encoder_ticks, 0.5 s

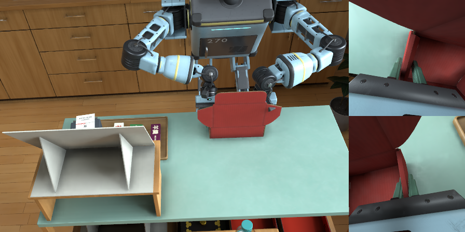R joints 128 33 -109 122 47 -77 100, 535 -119 26, 61 -2 -79, -2 -100 0, 10. L joints 122 25 -93 97 87 -86 71, 523 84 34, 4 0 -100, -1 -100 0, 27. Torso joints 328. Base. Camera 1599 -212 1184, -70 -3 -72, 1 100 -6
3500,2424,808,3431,2578,1169,3183,10,3441,2334,986,3151,3042,1069,2858,27,328,0,0,2048

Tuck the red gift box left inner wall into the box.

3482,2419,792,3426,2536,1171,3201,8,3453,2379,933,3301,2808,1136,3001,14,328,0,0,2048
